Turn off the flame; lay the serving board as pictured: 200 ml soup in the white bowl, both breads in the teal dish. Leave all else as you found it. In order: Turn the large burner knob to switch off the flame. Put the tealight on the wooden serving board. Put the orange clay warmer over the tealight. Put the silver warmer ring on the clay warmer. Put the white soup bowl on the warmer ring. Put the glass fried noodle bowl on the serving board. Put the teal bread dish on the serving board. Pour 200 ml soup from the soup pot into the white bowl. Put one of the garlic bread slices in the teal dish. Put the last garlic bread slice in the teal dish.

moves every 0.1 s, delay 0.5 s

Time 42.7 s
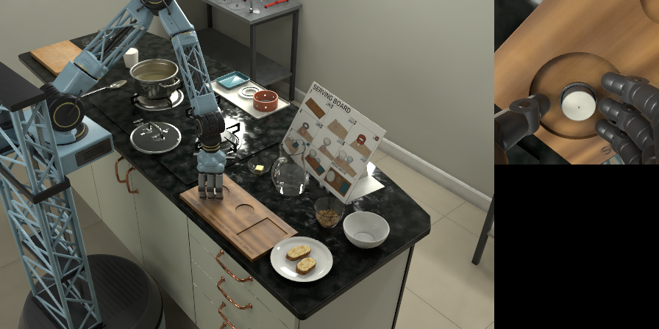C537 R469839658501600498491498400051t500460675i530534678m500535678r470534678e425684723

R505471518500497499500t500489500i500511500m500511500r500512500
R510473535500495497500t500488500i500512500m500512500r500512500
R514476546500493496500t500488500i500512500m500512500r500512500
R514479549500493496500t500488500i500512500m500512500r500512500
R515480550501492497500t500487500i500512500m500512500r500512500e470491521
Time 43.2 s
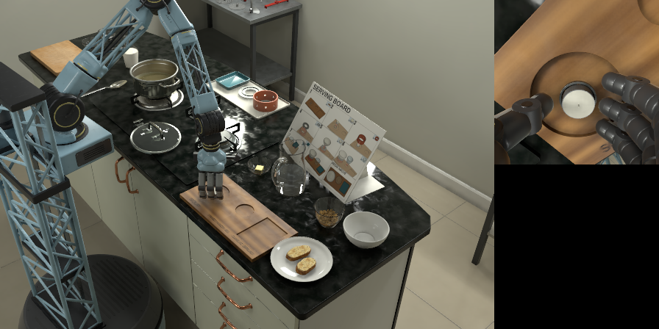C537 R469835658501600498490498400055t500460675i530538678m500539678r470538678e422681724

R516481551501492497500t500487500i500512500m500511500r500511500
R515482551501492496500t500487500i500511500m500511500r500511500
R515483551501493496500t500488500i500511500m500511500r500511500
R515484551501493496500t500486500i500511500m500512500r500512500
R516486552501492496500i500511500m500511500r500511500e480498514
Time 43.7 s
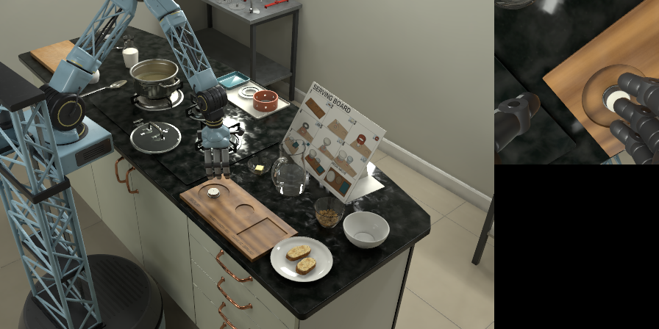C537 R475823680507600499502498400090t500443676i530556678m500556678r470556678e406673733

R515489552502492496500t500492500e483500514
R515491552502492496500
R515494553502493496500
R516496553502492496500
R516499554502492496500
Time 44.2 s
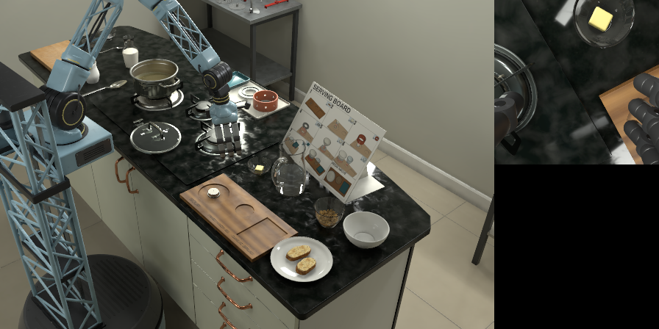C537 R482815703513599500513499401122t500426676i530572678m500572678r470572678e395671739

R516500553502492496500e496509512
R516501553503493496500e497510513
R515502553503493496500e499511512
R516502552503492496500e501511511
R516502553503492496500
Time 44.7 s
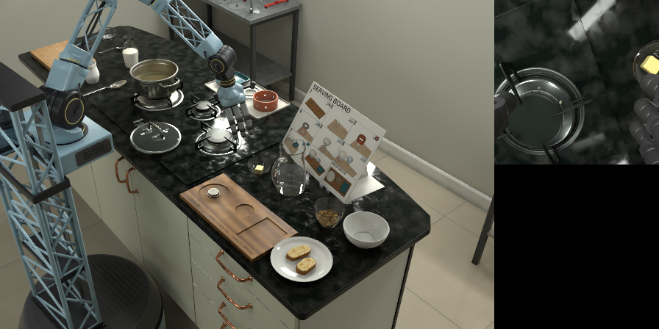C537 R491811733519598505529500404133t500420676i530577678m500577678r470577678e388674748

R516502552503492496500
R516502553503493495500
R516502552503493495500
R515502553503492496500e504518513
R516502552503492496500e506520513
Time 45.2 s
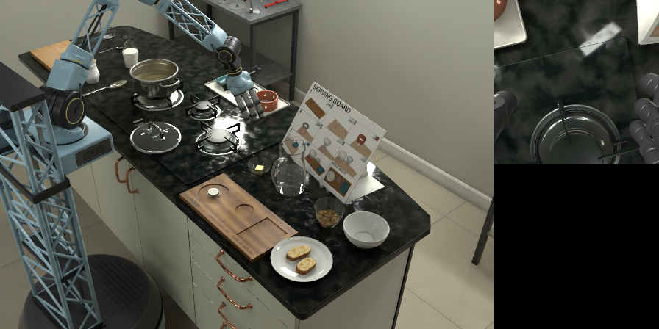C537 R499812758524597511540501408133t500420676i530577678m500577678r470577678e387679753

R516502553503492496500
R516502552503493496500
R516502550502493496500
R514502541502494496500
R510501530502495497500
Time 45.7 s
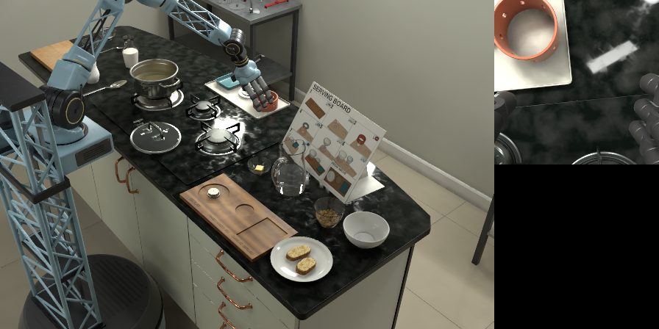C537 R508813788528594519553501415133t500420676i530577678m500577678r470577678e389689761

R505499515
R502500505
hold
hold
hold
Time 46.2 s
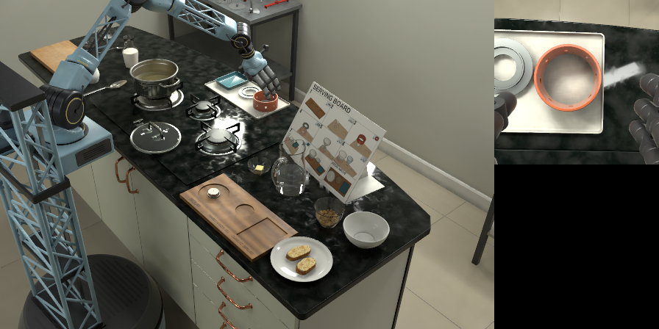C537 R514814810531592524562500421133t500420676i530577678m500577678r470577678e393698766

hold
R503506502498500503500
R505513505496500506500
R508522508493499509500
R509525508492499510500
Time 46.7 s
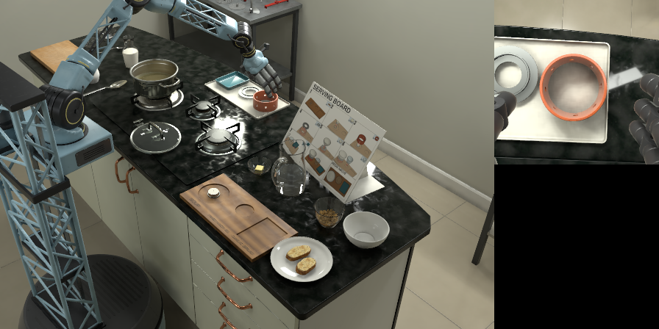C537 R515814812531592525563500422133t500420676i530577678m500577678r470577678e394700766

R508526506493500508500
R506525504496500505500
R503522502e508522504
R502518501e505516504
R501517501500500500500e503511502
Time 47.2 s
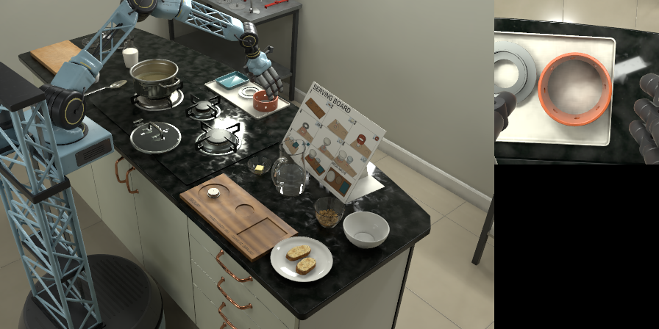C537 R518822815521596517563500423133t500420676i530577678m500577678r470577678e401712769

R501515501
R501510500
hold
hold
R500499500
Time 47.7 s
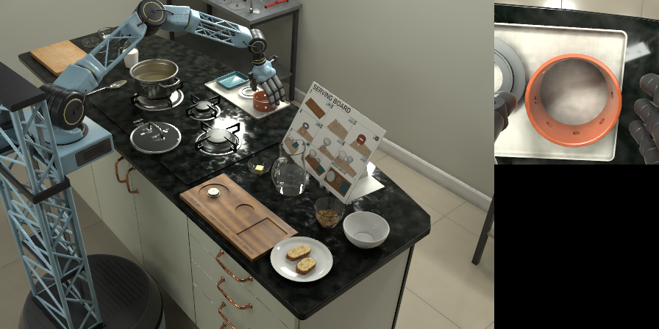C537 R519832816516598514563500423133t500420676i530577678m500577678r470577678e406723771

Rt500503500i500499500m500499500r500498500
Rt500507500i500495500m500495500r500495500
Rt500510500i500492500m500492500r500492500
Rt500511500i500490500m500490500r500490500
Ri500489500m500489500r500489500
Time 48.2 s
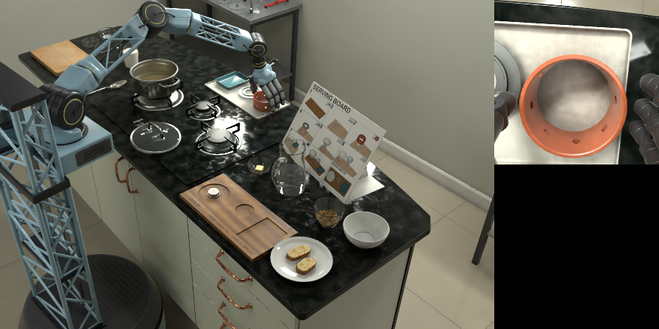C537 R520835816516598513563500423133t500420676i530577678m500577678r470577678e407725771

Rt500504500i500489500m500489500r500489500
Rt500492500i500489500m500489500r500489500
Rt500496500i500501500m500500499r500500501
Rt500504501i500501500m500501500r500501500
Rt500512501i500499500m500498500r500499500
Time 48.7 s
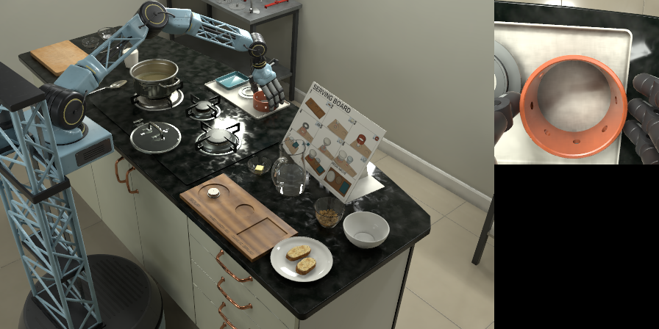C537 R520835816516598514563500423112t500431676i530566678m500566678r470566678e407725771

Rt500519501i500491500m500490501r500491500
Rr500491500
Rt500515500i500492500m500486500r500491500
Rt500515500m500485500r500491500
hold
